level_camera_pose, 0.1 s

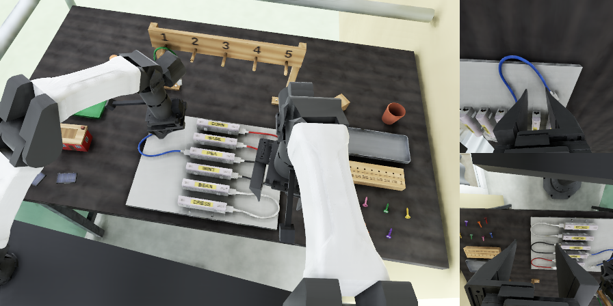R 116 583 187, 4 100 2, -97 3 23, 75. L -174 751 447, 21 98 -5, 2 5 100, 35. Camera 781, 3 89 45, 100 -3 0
R529646297504600502403503523075 L456688362521598495502505600035

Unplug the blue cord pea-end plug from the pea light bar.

L461685360524597495504504600035
